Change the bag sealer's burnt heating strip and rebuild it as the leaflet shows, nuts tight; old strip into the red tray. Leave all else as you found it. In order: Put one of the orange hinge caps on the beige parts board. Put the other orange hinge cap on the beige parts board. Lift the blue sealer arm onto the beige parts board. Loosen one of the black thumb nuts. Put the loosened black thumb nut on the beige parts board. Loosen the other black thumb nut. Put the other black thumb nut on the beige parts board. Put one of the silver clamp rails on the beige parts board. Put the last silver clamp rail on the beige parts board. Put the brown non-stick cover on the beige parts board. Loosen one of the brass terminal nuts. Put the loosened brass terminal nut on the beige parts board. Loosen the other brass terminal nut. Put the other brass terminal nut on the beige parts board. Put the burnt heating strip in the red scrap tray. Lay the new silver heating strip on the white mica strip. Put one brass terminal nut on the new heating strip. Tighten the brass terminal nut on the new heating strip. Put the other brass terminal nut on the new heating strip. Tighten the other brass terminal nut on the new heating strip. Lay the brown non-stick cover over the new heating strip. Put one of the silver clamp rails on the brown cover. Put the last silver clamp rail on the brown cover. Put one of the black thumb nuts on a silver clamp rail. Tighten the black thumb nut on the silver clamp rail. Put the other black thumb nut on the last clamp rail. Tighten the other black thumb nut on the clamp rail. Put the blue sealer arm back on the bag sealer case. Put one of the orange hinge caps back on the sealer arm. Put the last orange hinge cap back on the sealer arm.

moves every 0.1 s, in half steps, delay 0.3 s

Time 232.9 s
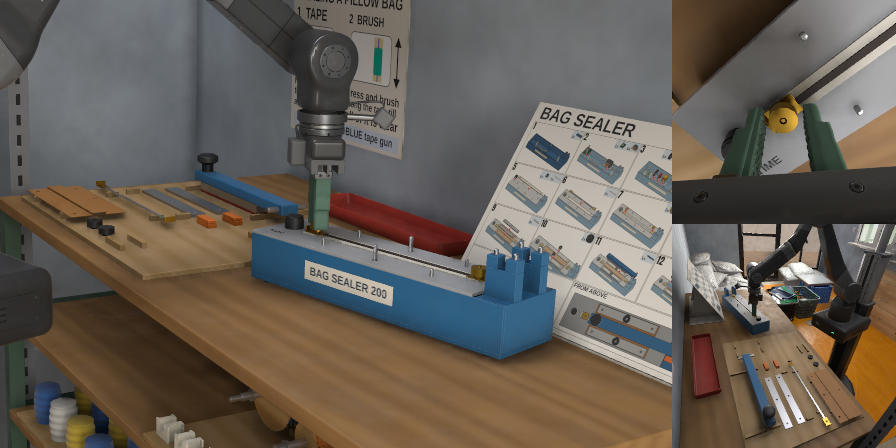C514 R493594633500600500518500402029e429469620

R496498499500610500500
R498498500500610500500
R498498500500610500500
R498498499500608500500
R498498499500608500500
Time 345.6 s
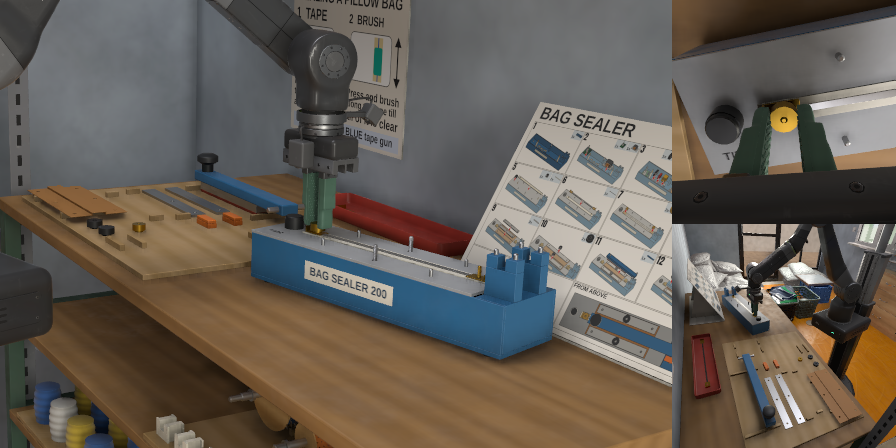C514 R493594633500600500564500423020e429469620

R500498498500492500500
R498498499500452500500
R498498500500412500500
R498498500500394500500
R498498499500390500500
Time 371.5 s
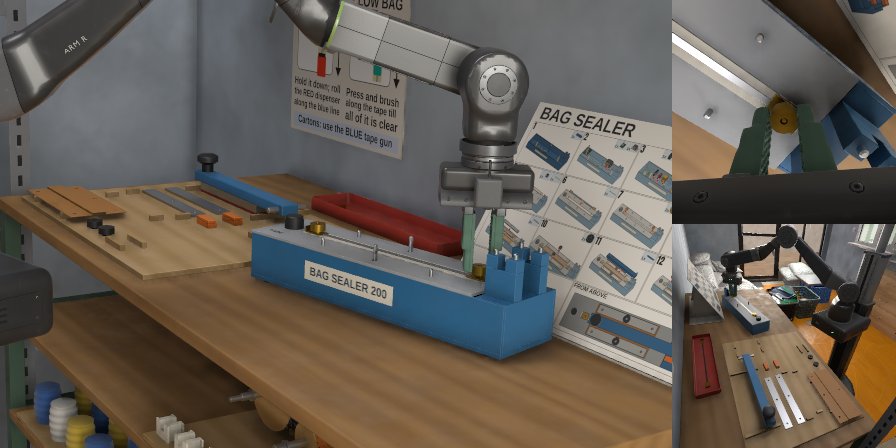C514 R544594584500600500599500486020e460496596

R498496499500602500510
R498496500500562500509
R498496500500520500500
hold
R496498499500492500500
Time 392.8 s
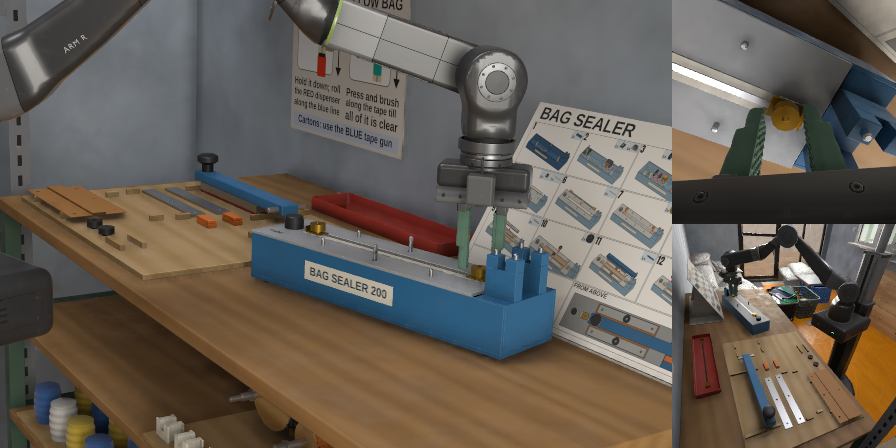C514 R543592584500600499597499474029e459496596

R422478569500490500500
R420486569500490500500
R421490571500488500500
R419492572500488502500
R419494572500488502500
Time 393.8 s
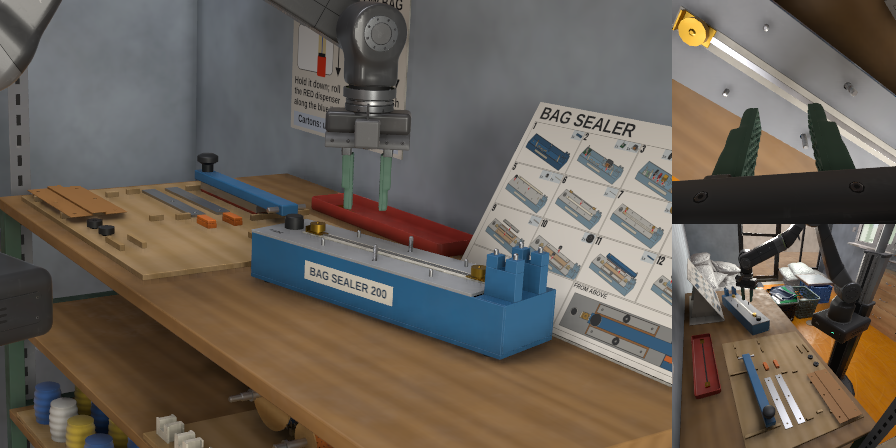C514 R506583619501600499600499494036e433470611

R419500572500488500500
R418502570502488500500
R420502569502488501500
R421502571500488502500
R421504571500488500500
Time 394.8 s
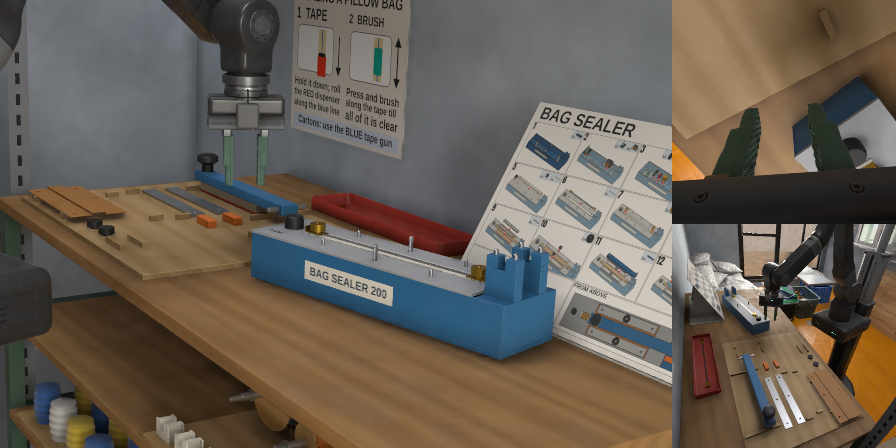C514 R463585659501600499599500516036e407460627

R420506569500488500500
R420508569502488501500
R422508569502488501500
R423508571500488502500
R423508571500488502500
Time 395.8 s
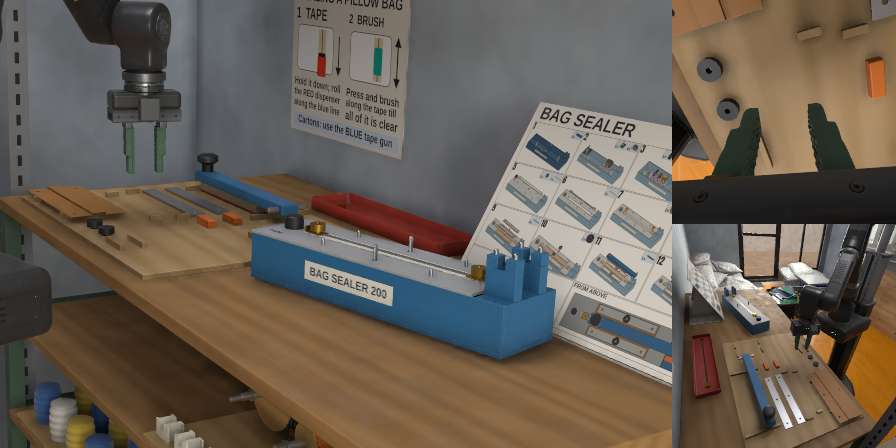C514 R419590699501600499592499539036e387462645

R422514569502490501500
R424516566500490502500
R427518564500488500500
R439518554502490500500
R458518537502494501500
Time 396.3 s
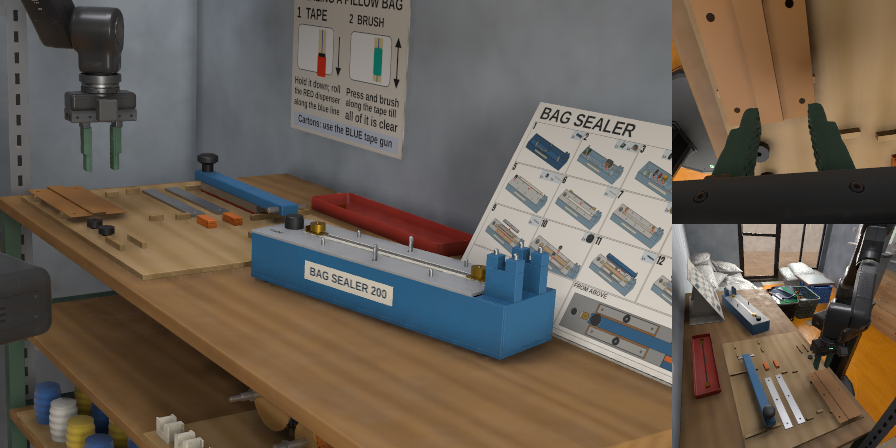C514 R398594719500600499587500549036e376469656

R476514520500496502500
hold
hold
hold
hold
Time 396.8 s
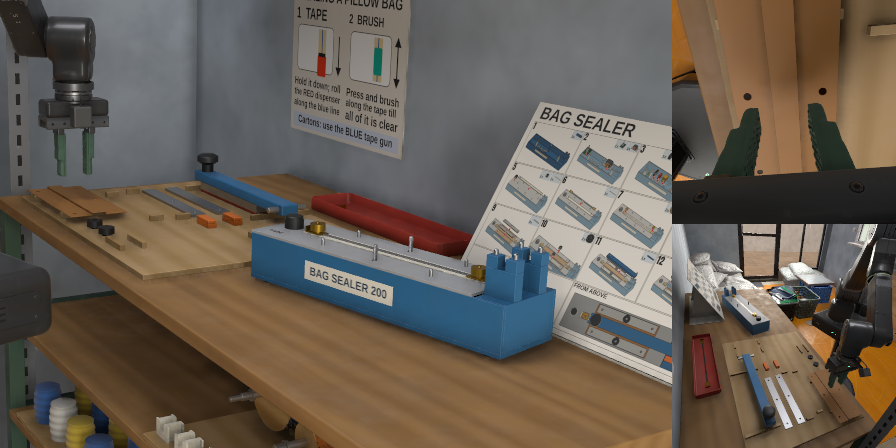C514 R385599731500600499584500555036e369476666

hold
R503498495
hold
hold
hold
R500516498502502500500
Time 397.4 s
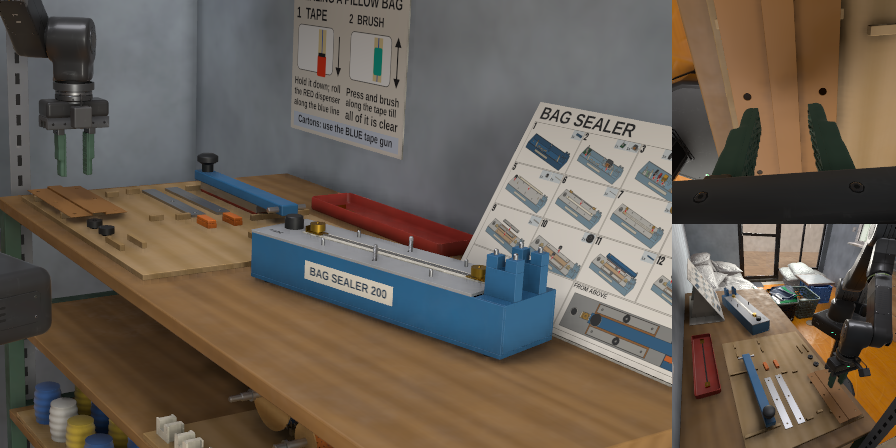C514 R385599730500600499584500555036e369476666

R500534498
R500540500
R501538498
R501528498
R500520498
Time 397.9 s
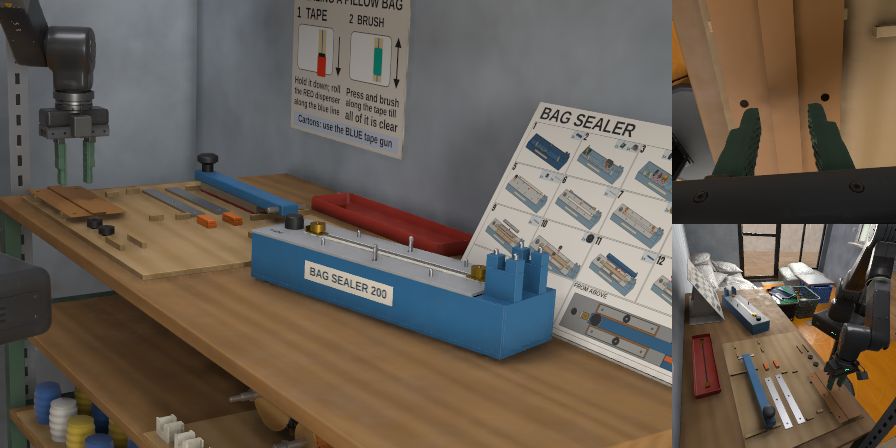C514 R385604730500600500584500554036e369478667

R500510498
hold
hold
R500498498500500500465
hold
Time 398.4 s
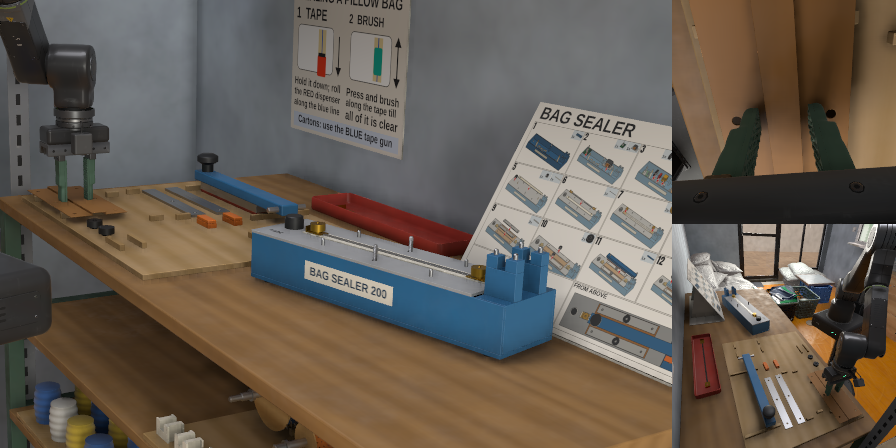C514 R385610731500600500584500554036e369482671

hold
hold
hold
hold
hold
hold
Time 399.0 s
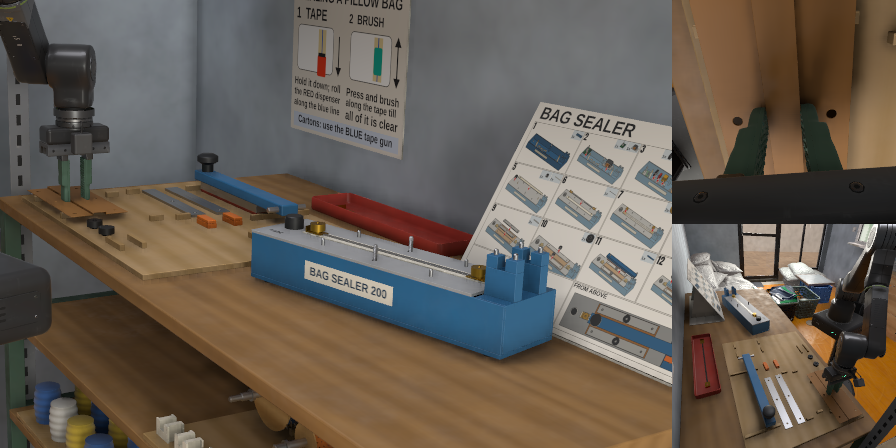C514 R385610731500600500584500554025e369482671

R508484490
R519468479
R540462461500498500500
R558464444
R570468435500496500500
R574472432
R573474430500496500500
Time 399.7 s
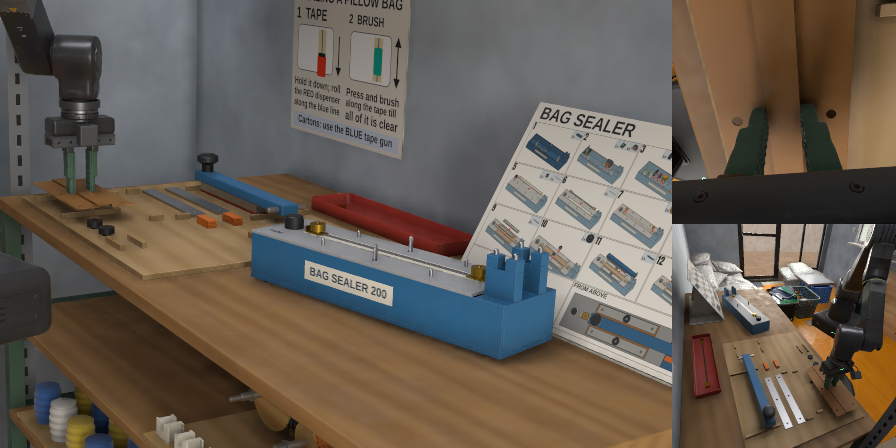C514 R390605726500600500584500555024e372477667

R573476430
R573478430500496498500
R575480430500496498500
R575480428500496500500
R575482428
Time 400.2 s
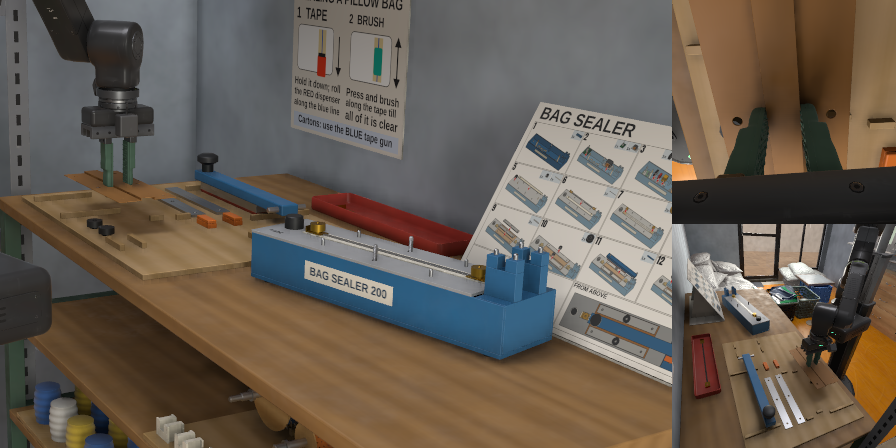C514 R410597708499600501582500557024e383468655

R573482430500496498500
R573482430
R575484430498496499500
R575484430498496500500
R573484430500496500500
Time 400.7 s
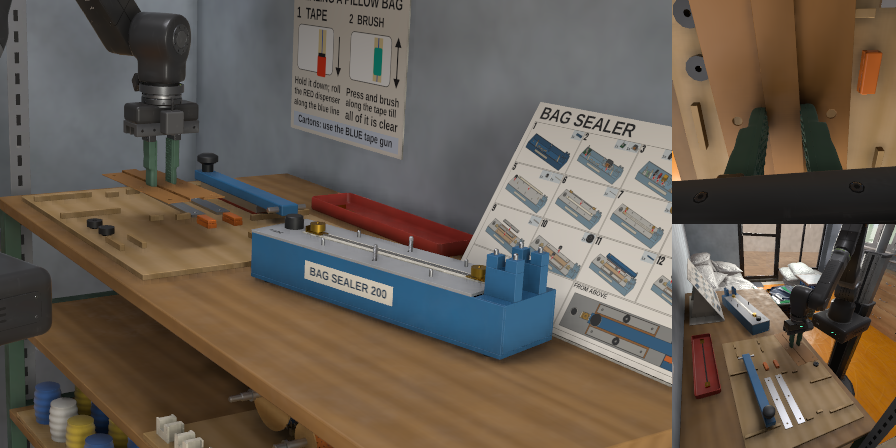C514 R431593689500600501580500561024e393463643

R575486430500496498500
R575488430500496498500
R573486430
R573486430500496498500
R573488430
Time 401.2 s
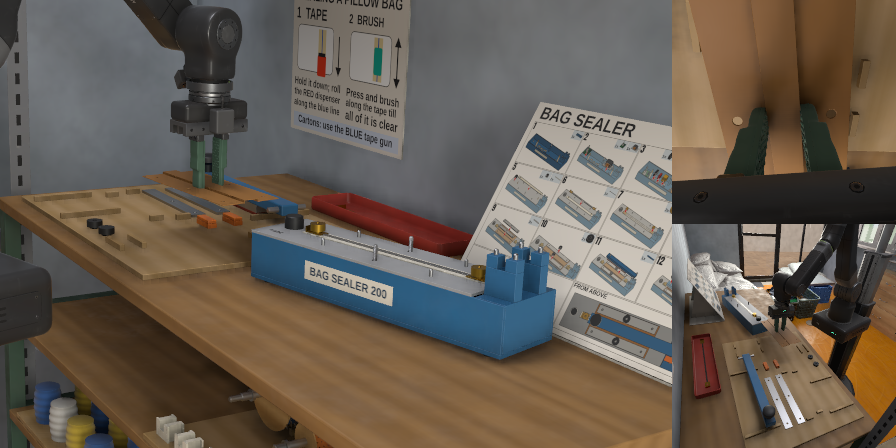C514 R452589669500600500577500564024e403461633

R575490430498496500500
R575490430
R573490430500496498500
R573490430500496498500
R573492430500496500500
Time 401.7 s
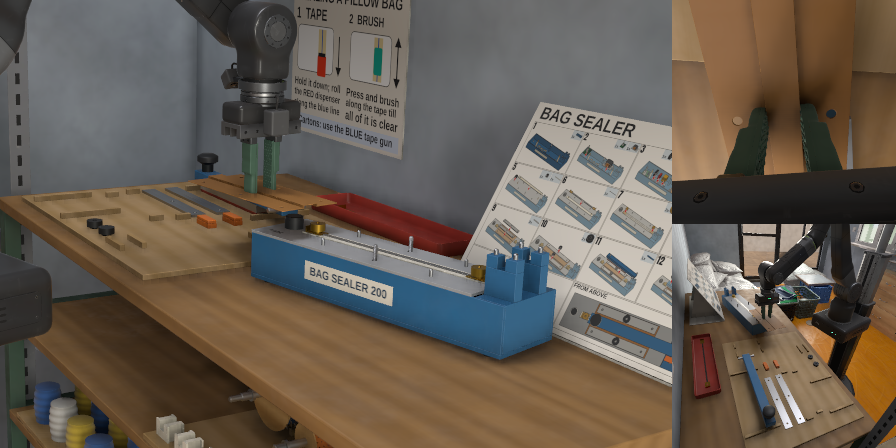C514 R473586650500600500575500566024e413461624

R574494432
R573496430500496498500
R573496430
R573498430500496498500
R572502433
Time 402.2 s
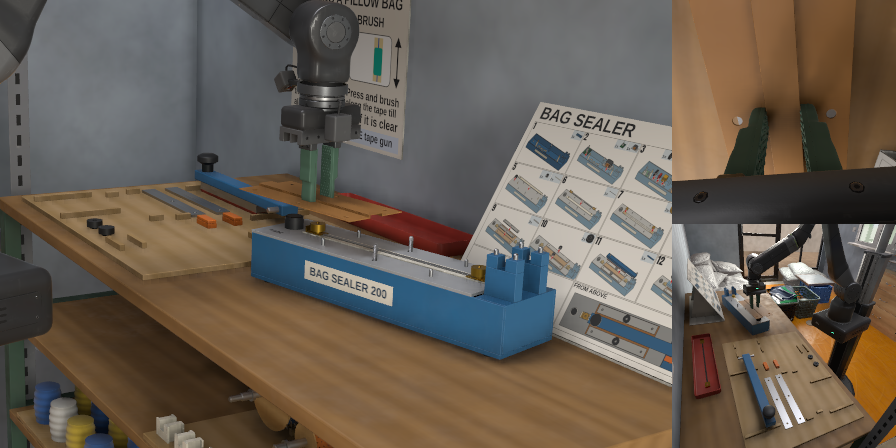C514 R495584631499600501573500569024e425466616

R562510441500498498500
R546516453500498498500
R524520473498498500500
R508520492
R500512498500500498500
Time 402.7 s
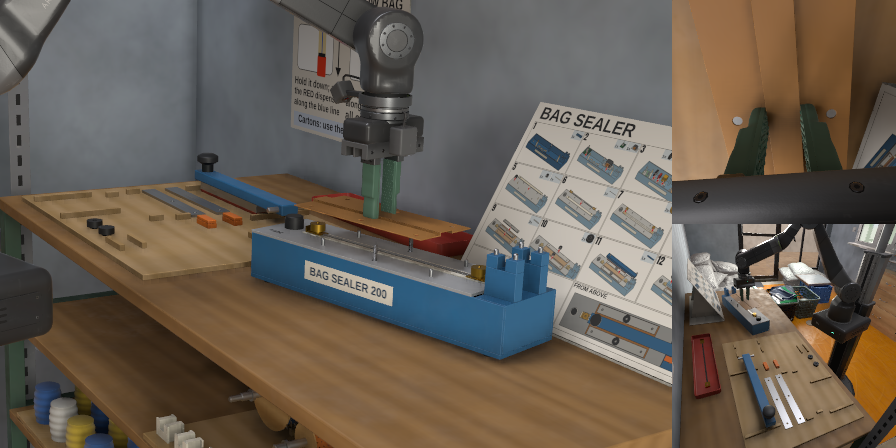C514 R515585612500600501570500571024e438474609

R496502499
hold
hold
hold
hold
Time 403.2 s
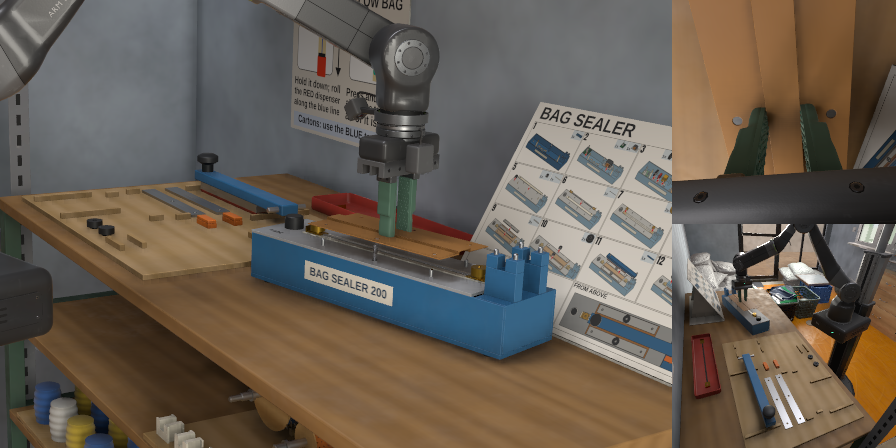C514 R518589608500600500570500572024e442477608

R496498501
R495498503
hold
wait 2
R498500499
R498504499
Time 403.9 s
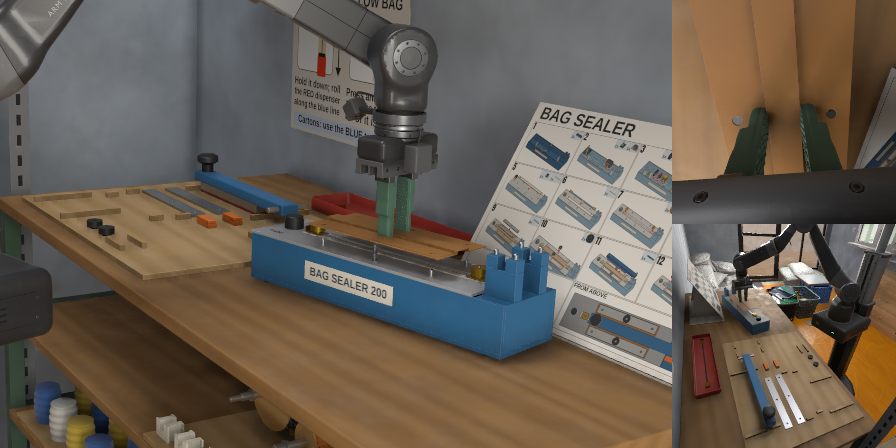C514 R518589609500600500570500572024e442477608

R498508499
R498508500
R498508500
R496508501
R496508499
R498508499
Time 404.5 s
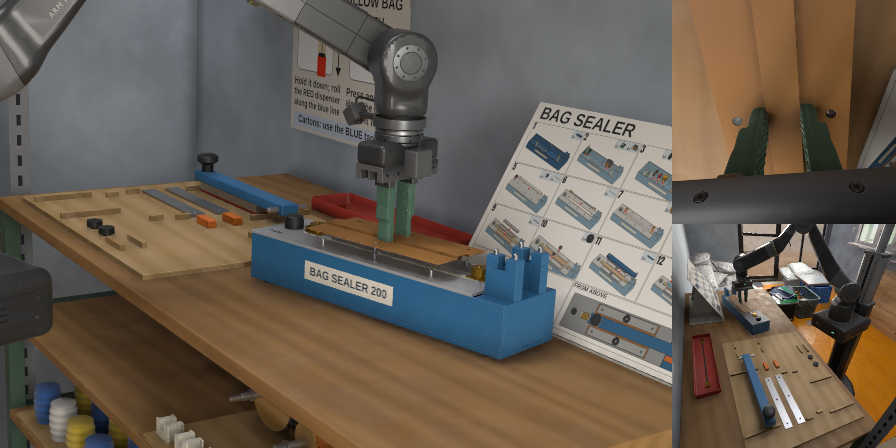C514 R518591609500600500570500572024e443478608

R498508500
R498508500
R498508500
R498508499
R496508499
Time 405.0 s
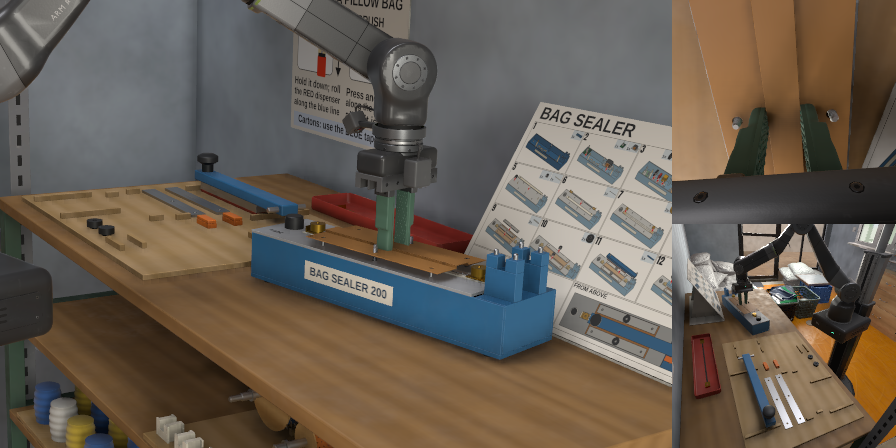C514 R518594609500600500570500572024e444479608

hold
hold
R498500500500500500510
R498500500500500500507
hold
hold
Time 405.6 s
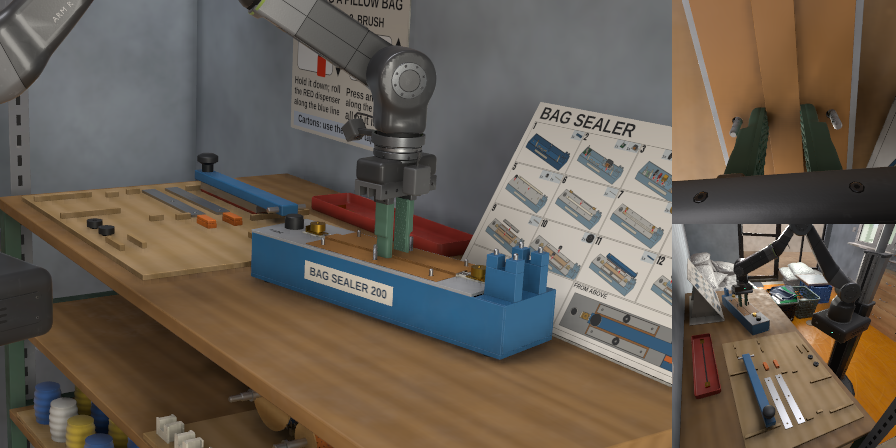C514 R518596609500600500570500572024e445480609

R498498499
R498480500
R495458503
R480448528
R463452559500502500500
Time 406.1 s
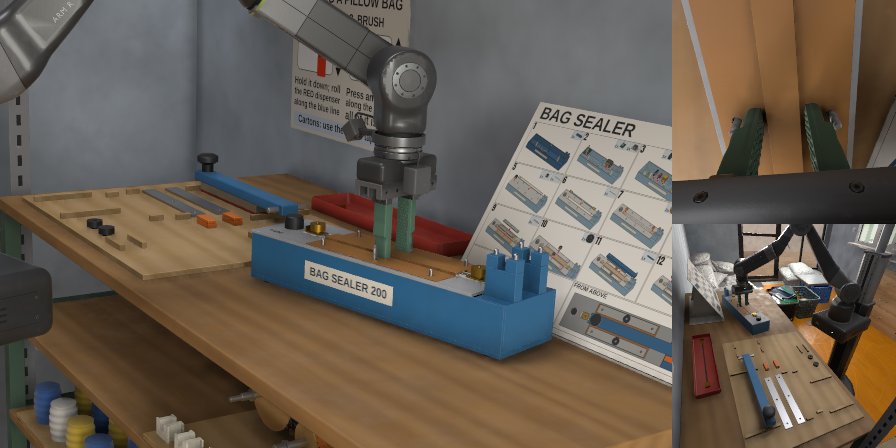C514 R518596609500600500570500572031e445480609

R452464580500504500500
R447478585500504500500
R446488588500504500500
R446494590500504500500
R444496590500504502500
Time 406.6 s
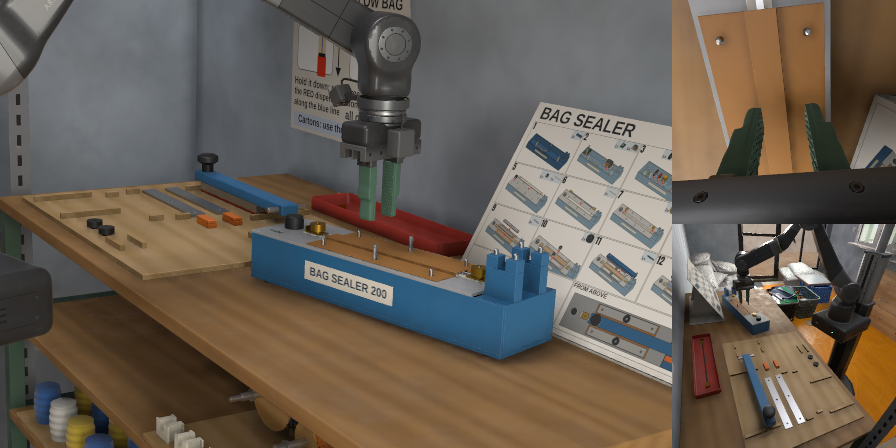C514 R512585620500600500571500571031e436473613

R444498590502504501500
R444500590502504500500
R444502588500504500500
R444502588500504500500
R446504590502504500500
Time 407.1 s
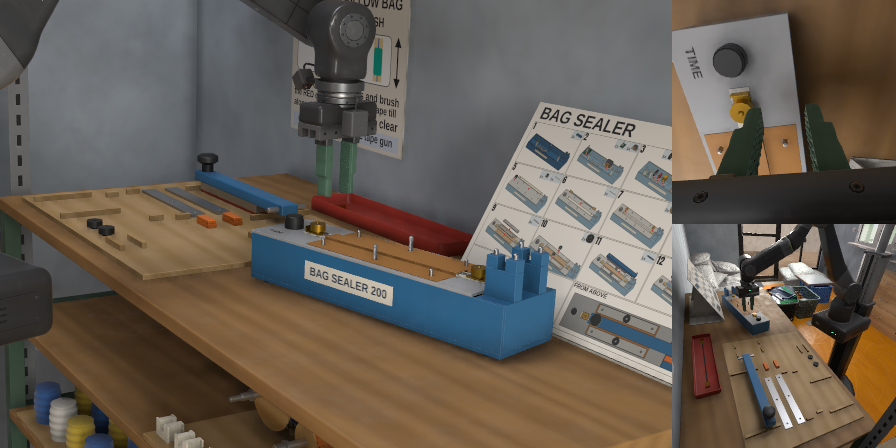C514 R497584645500600500574500568031e426469624

R446504590502504500500
R446506590500504502500
R446506590500504502500
R446508588502504500500
R446508588502506500500
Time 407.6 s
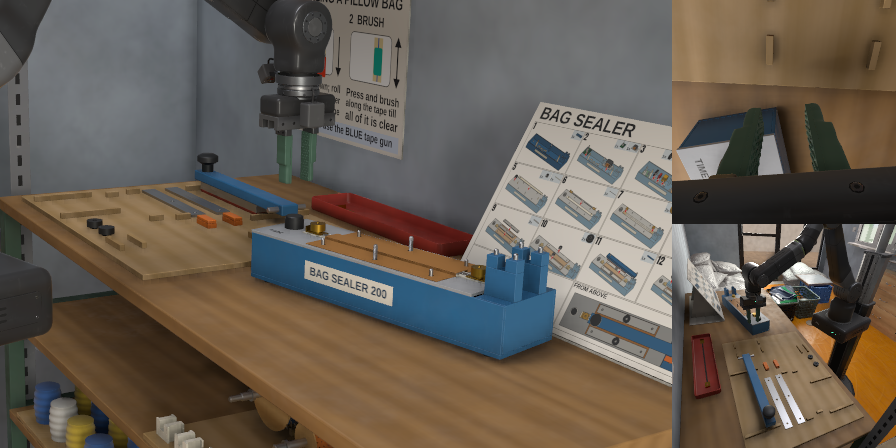C514 R482585670500600500576500565031e418469635

R446508588
R446510588500504500500
R446510588500504500500
R448512587502504500500
R448512587502504500500
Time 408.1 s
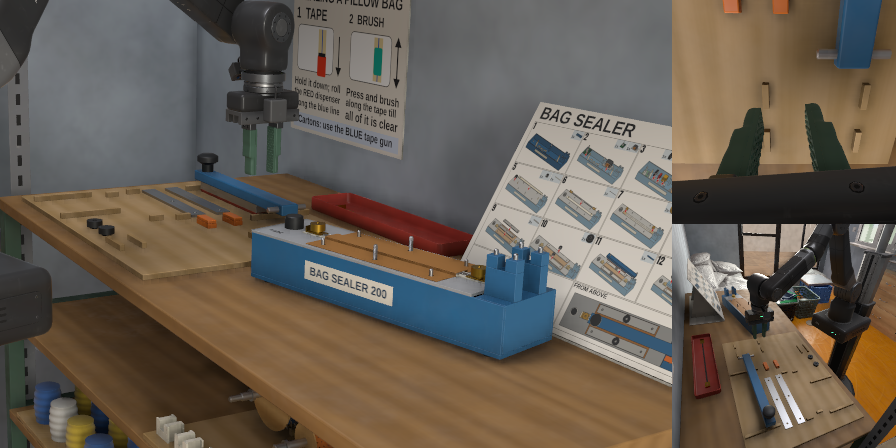C514 R468588696500600500579500561031e411473648

R448512587500504502500
R448514587500504502500
R448518587502504500500
R447518585502504500500
R449520583502504500500
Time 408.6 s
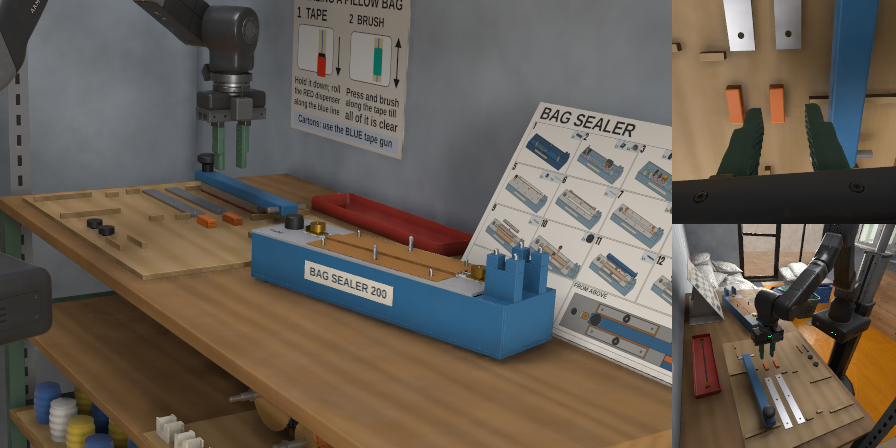C514 R454591718500600500581500558031e405480661

R453522576
R465522556500502500500
R480520534
R491512515502502501500
hold
